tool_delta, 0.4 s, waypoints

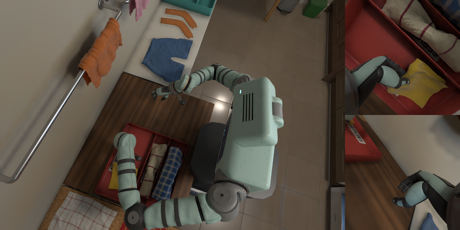R 3 932 468, -18 98 1, -98 -18 6, 25, tips 13 20 104, 18 58 106, 3 58 106. L -147 984 110, -25 59 -77, -19 -81 -56, 0, tips 12 -31 105, 17 -43 105, 4 -44 106. Base. Camera 1024, 8 92 37, 100 -8 0

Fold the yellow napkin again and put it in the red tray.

R500500500500500500501t500500500m500500500 L500489499498500500501t506462477i498524485m501515491 B500500500
